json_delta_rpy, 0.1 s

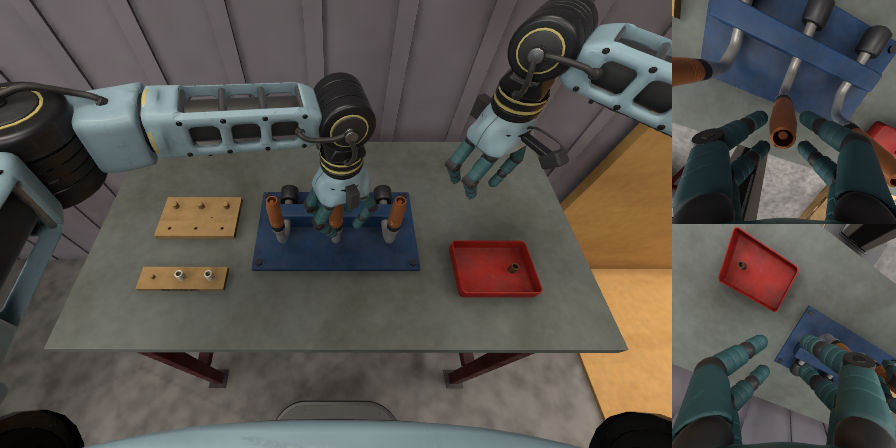R 474 -228 235, 0 0 -100, -50 87 0, 32, tips 19 -24 131, 19 24 131, -19 24 131, -19 -24 131. L 439 -8 168, 0 0 -100, 39 -92 0, 31, tips 19 23 131, 19 -24 131, -19 -23 131, -19 23 131. Base. Head 0 57. Camera 125 -1 633, 55 0 -84, 0 -100 0

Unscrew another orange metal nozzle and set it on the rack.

{"left": {"grip": 0.22, "thumb": {"thumb_x": 0.0, "thumb_y": -2.4, "thumb_z": 0.0}, "index": {"index_x": 0.0, "index_y": 2.3, "index_z": 0.0}, "middle": {"middle_x": 0.0, "middle_y": 2.8, "middle_z": 0.0}, "ring": {"ring_x": 0.0, "ring_y": -2.8, "ring_z": 0.0}}}
